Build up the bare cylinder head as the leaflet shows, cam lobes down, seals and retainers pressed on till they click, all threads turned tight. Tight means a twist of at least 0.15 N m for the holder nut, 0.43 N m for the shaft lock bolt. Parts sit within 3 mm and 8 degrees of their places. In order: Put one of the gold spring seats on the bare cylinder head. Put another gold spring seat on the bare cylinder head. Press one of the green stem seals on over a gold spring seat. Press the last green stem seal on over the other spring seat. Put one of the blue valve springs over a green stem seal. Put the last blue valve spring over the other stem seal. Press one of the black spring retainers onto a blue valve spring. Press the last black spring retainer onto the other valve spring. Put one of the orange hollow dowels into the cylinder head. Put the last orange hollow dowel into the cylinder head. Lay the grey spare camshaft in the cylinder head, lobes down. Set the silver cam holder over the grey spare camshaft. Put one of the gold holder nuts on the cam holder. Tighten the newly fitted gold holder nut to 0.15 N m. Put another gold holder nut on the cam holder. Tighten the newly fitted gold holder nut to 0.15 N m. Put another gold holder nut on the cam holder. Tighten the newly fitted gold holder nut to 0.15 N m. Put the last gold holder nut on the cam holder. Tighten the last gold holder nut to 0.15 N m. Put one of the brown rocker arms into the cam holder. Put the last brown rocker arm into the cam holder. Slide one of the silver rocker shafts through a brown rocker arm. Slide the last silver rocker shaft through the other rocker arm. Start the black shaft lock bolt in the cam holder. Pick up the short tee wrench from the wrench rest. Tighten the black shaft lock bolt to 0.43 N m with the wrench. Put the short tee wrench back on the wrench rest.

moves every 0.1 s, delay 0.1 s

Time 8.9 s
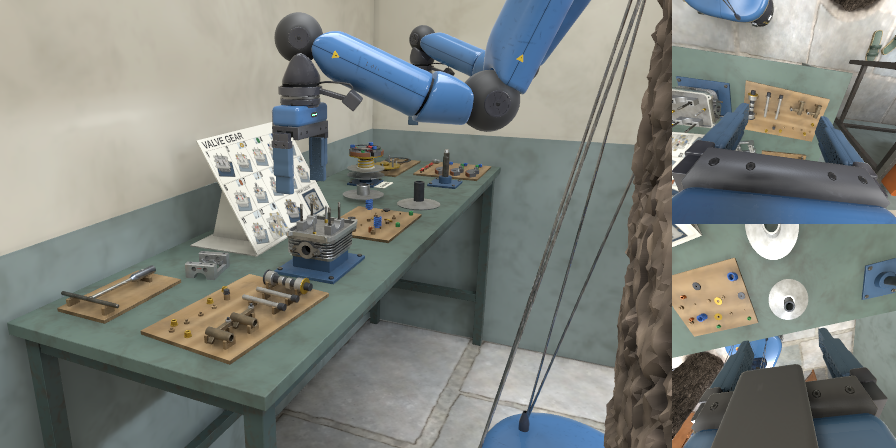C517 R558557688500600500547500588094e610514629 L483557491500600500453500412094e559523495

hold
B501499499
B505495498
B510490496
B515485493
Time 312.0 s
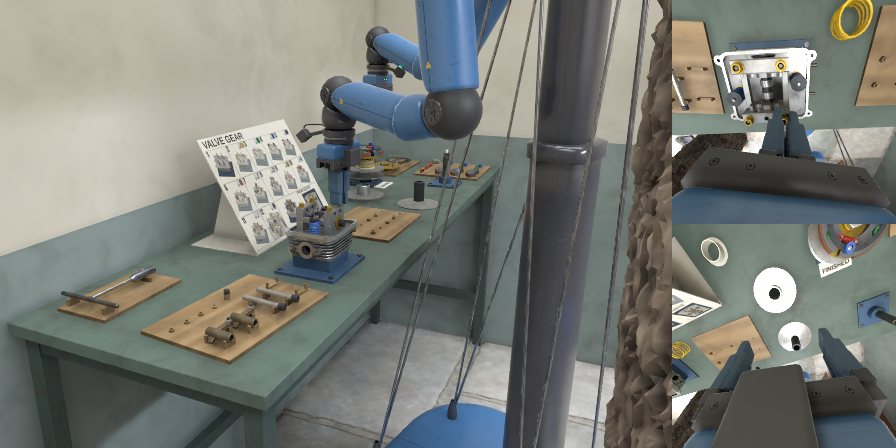C517 R529557710500600500560500580094e571514644 L498585564500600500563500578009e545527499

hold
hold
L501499500500500500510
L501499500500500500505
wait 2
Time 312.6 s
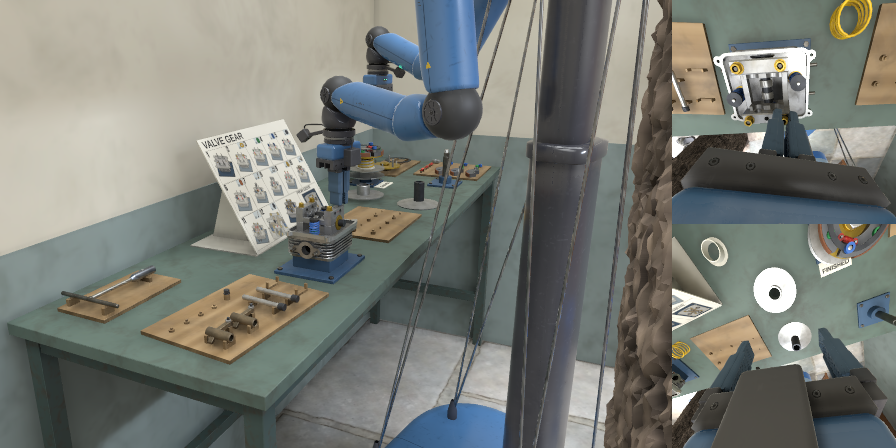C517 R529557710500600500560500580094e571514644 L498585564500600500564500577009e545527499

hold
hold
L500500500500486500500
L499500500500463500500
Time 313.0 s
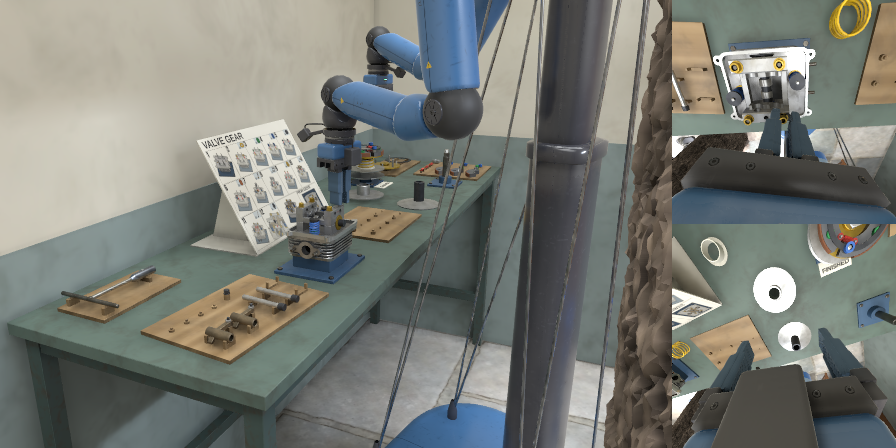C517 R529557710500600500560500580094e571514644 L499584564500600500561500579014e546527499

L499500500500448500500
L500500499500444500500
L501500499500444500500
L500500500500443500500
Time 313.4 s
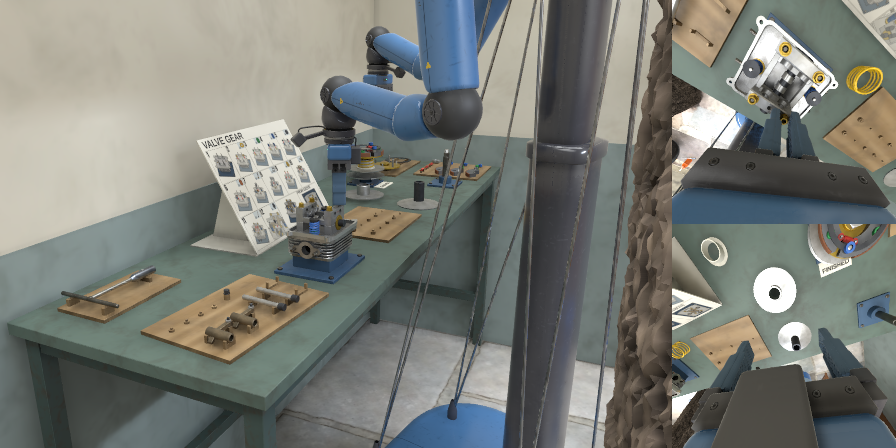C517 R529557710500600500560500580094e571514644 L499585564500600500489500599014e545527499

L500500500500443500500
L500499500500443500500
L500499500500443500500
L500500500500444500500
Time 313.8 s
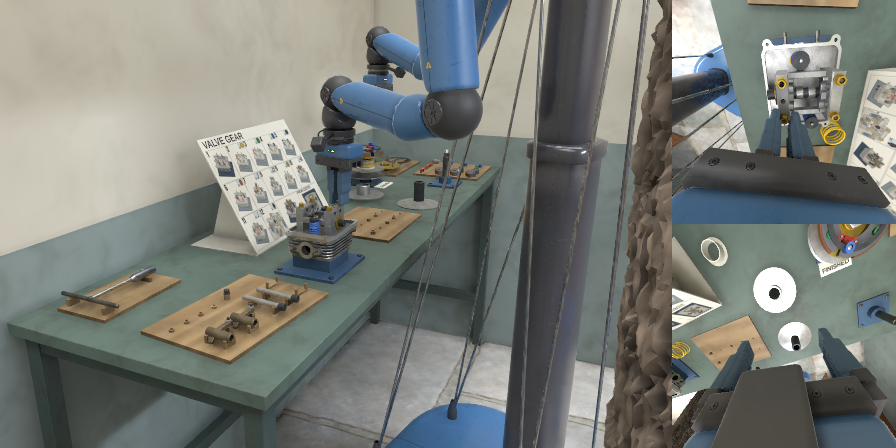C517 R529557710500600500560500580094e571514644 L499585564500600500416500555014e545527499

L500500500500444500500
L500500500500443500500
L500500500500443500500
L500500500500443500500
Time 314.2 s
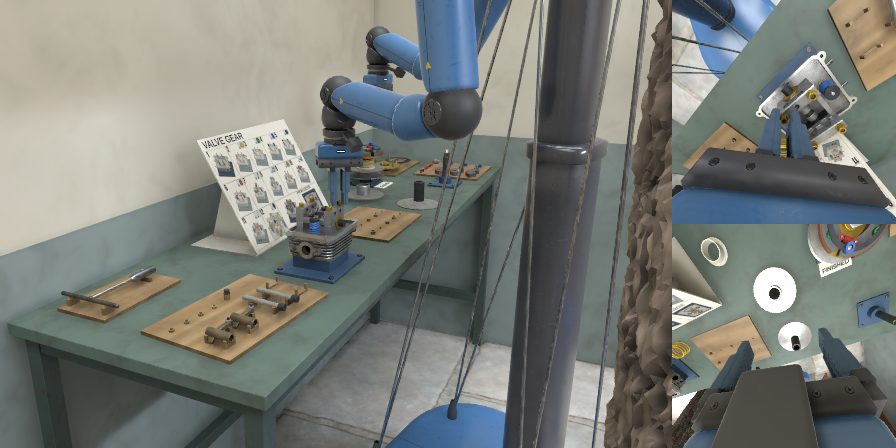C517 R529557710500600500560500580094e571514644 L499585564500600500404500471014e545527499

L500499500500443500500
L501499500500443500500
L501500500500443500500
L500500499500444500500
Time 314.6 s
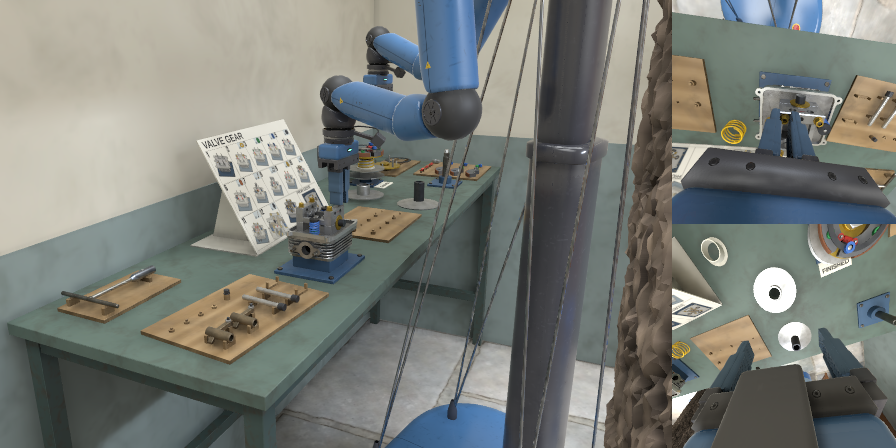C517 R529557710500600500560500580094e571514644 L499585564500600500460500408014e545527500

L500500500500444500500
L500500500500443500500
L500500500500443500500
L500499500500443500500
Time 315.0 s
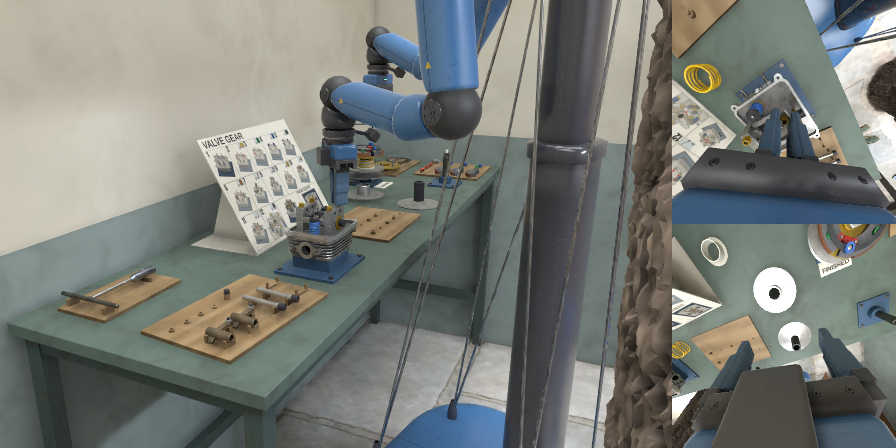C517 R529557710500600500560500580094e571514644 L499585564500600500545500411014e545527500

L500499500500443500500
L500500500500443501500
L500500500500456501500
L501500499500480500500
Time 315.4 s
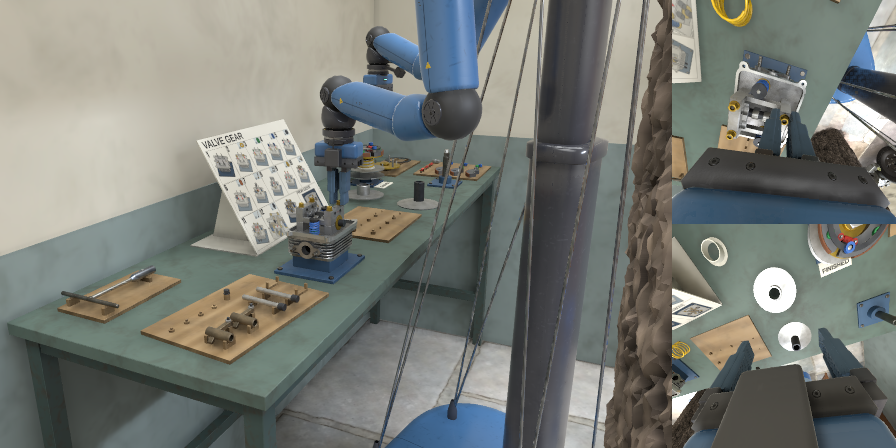C517 R529557710500600500560500580094e571514644 L499585564500600500597500474014e545527500

hold
L500500500
hold
L500499500500500500486
hold
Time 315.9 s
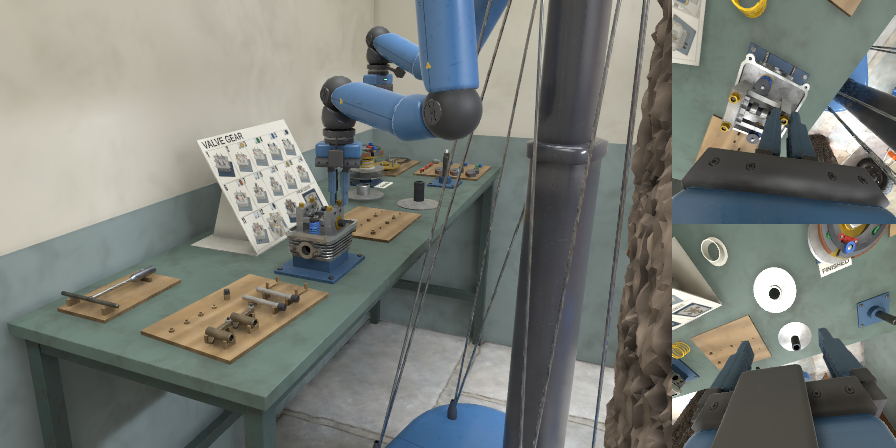C517 R529557710500600500560500580094e571514644 L499585564500600500599500484014e545527499

L500500500
hold
hold
hold
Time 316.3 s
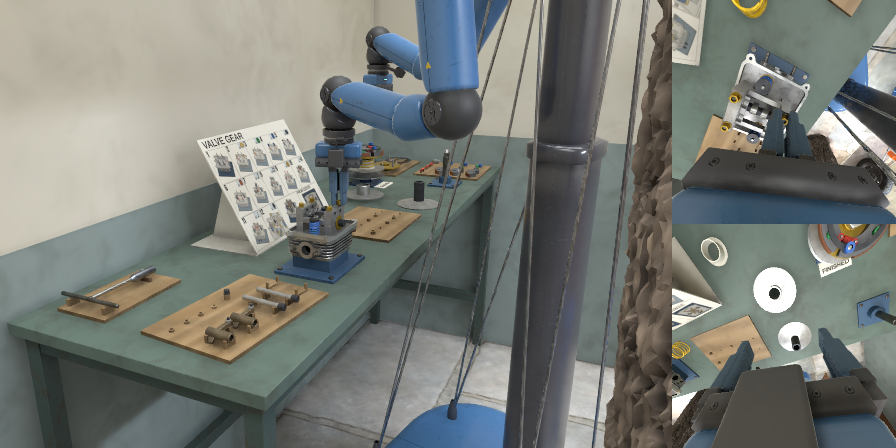C517 R529557710500600500560500580094e571514644 L499585564500600500599500484009e545527499

L500500500500513500500
L500500500500536500500
L500500500500551500500
L500500500500556500500
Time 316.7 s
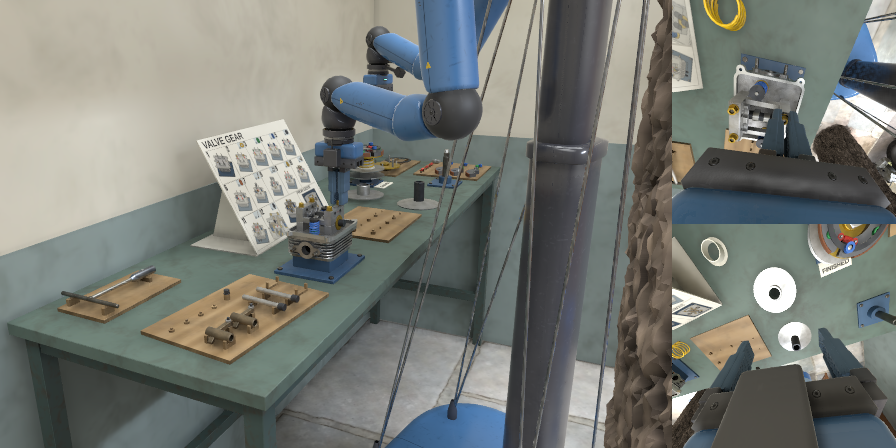C517 R529557710500600500560500580094e571514644 L499585564500600500587500450009e545527499

L500500500500557500500
L500500500500557500500
L500500500500557500500
L500500500500557500500
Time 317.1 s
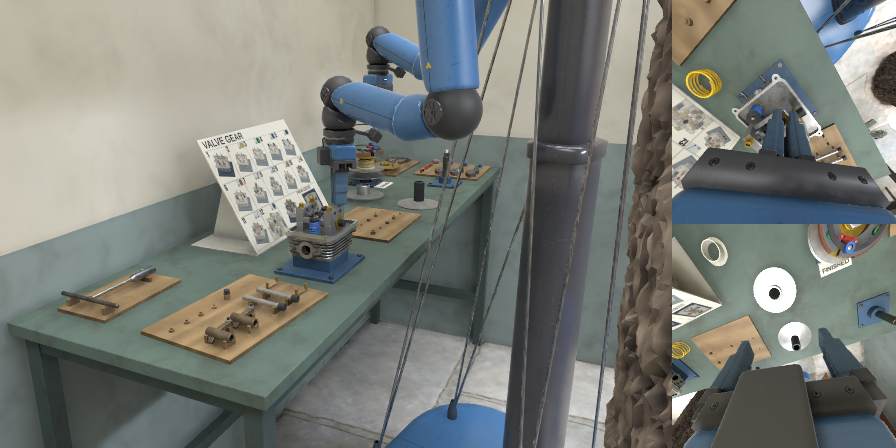C517 R529557710500600500560500580094e571514644 L499585564500600500517500401009e545527499

L500500500500556500500
L500500500500557500500
L500500500500557500500
L500500500500557500500
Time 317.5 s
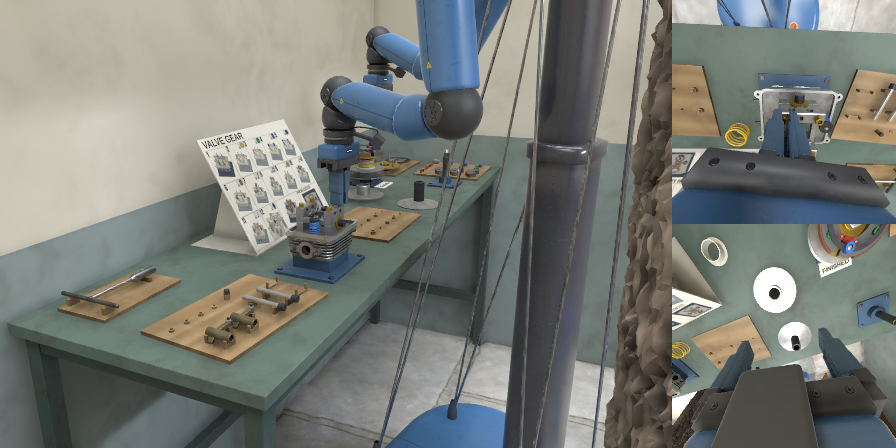C517 R529557710500600500560500580094e571514644 L499585564500600500435500424009e546527499

L500500500500557500500
L500500500500557500500
L500500500500556500500
L500500500500557500500
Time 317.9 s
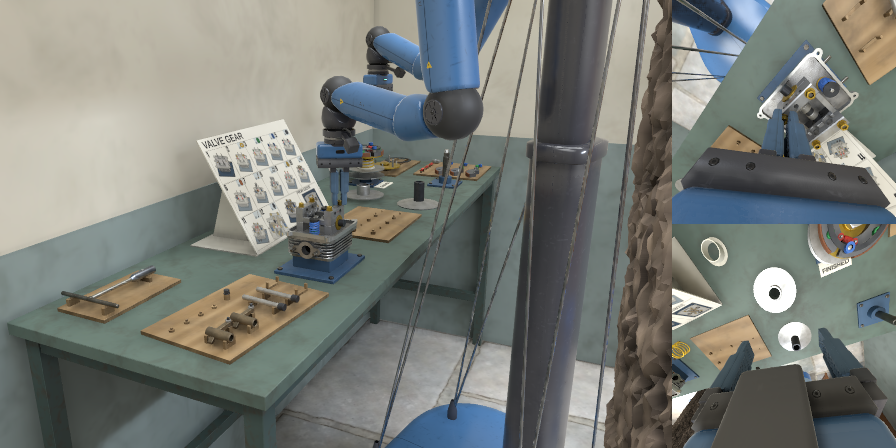C517 R529557710500600500560500580094e571514644 L499585564500600500401500511009e546527499

L500500500500557500500
L500500500500557500500
L500500500500557500500
L500500500500556500500
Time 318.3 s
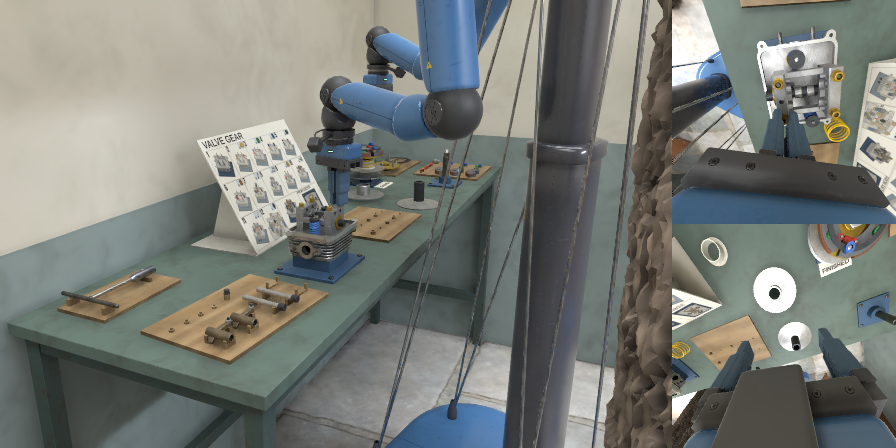C517 R529557710500600500560500580094e571514644 L498585564500600500436500577009e546527499

L501500500500557500500
L501500500500557500500
L501500500500557500500
L501500500500557500500
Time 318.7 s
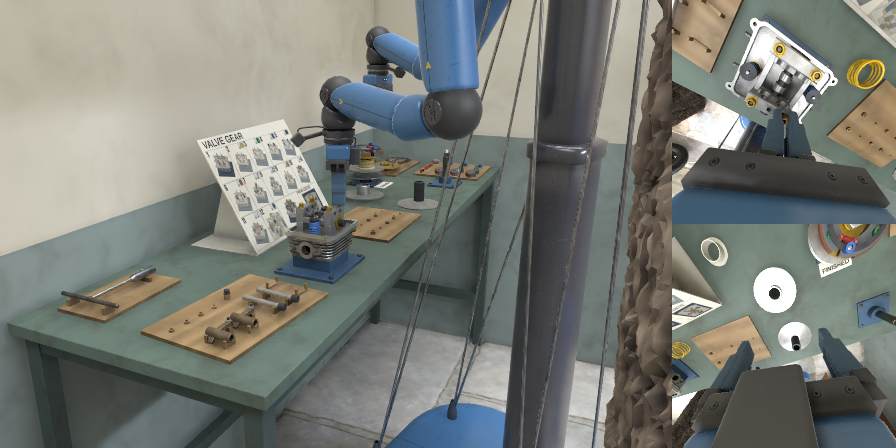C517 R529557710500600500560500580094e571514644 L498585564500600500517500598009e545527499

L500500500500544500500
L500500500500520500500
L500500500500505500500
hold
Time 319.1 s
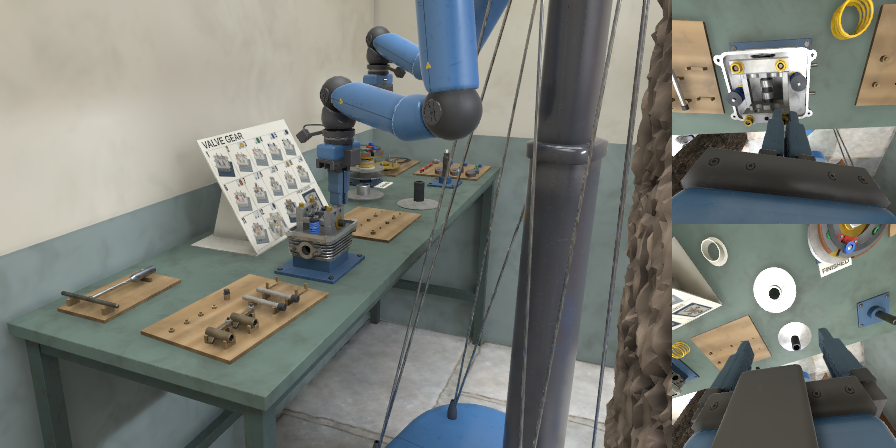C517 R529557710500600500560500580094e571514644 L498585564500600500563500577009e545527500

hold
L501500500500500500510
L501500500500500500505
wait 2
L500499500
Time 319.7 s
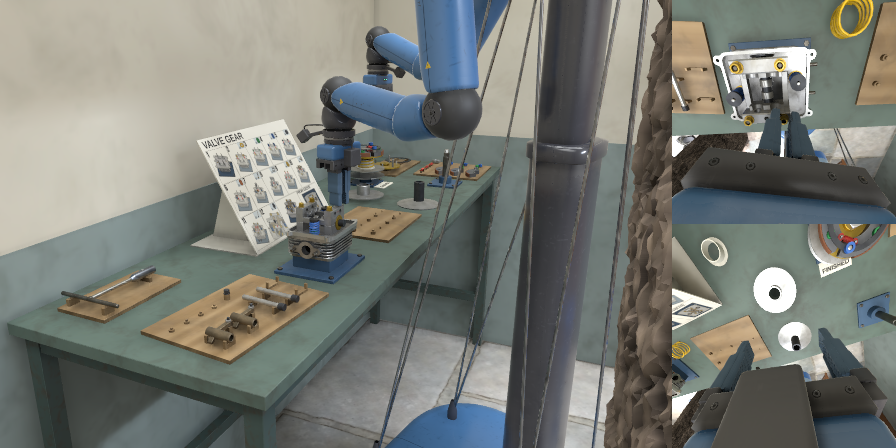C517 R529557710500600500560500580094e571514644 L499585564500600500564500577014e545527499

hold
L500500500500487500500
L500500500500463500500
L500500500500448500500
L500500500500444500500
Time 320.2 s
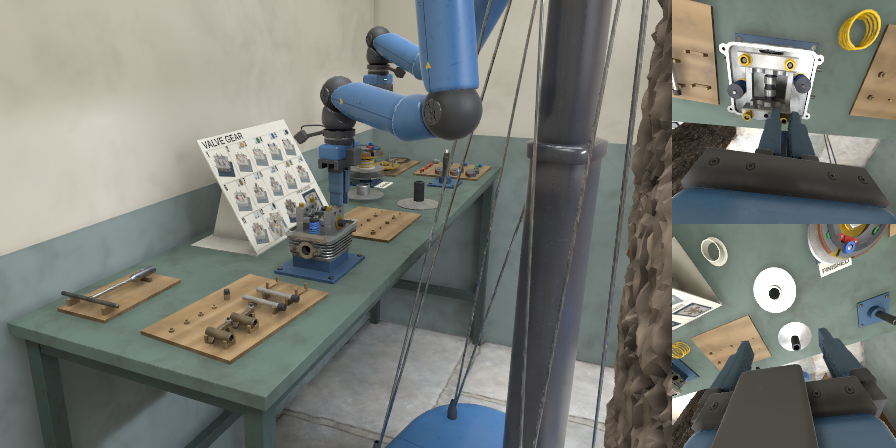C517 R529557710500600500560500580094e571514644 L499585564500600500541500591014e545527499

L500500500500443500500
L500499500500443500500
L500499500500443500500
L500500500500443500500
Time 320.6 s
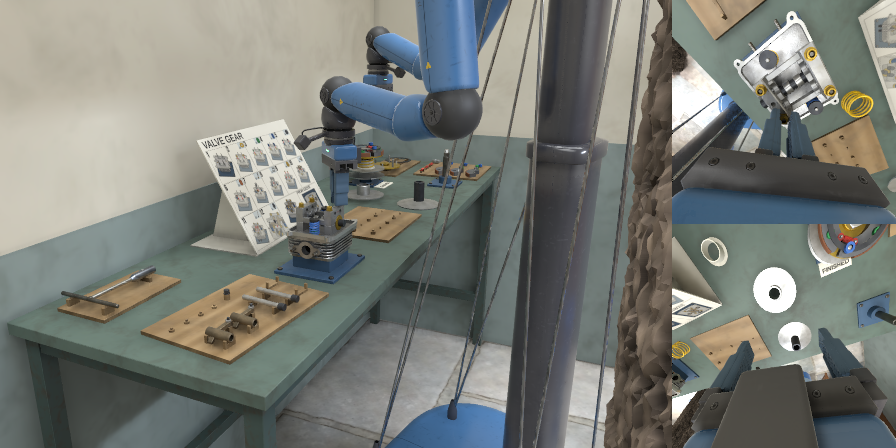C517 R529557710500600500560500580094e571514644 L499585564500600500457500590014e545527499

L500500500500443500500
L500500499500444500500
L500500500500444500500
L500500500500443500500
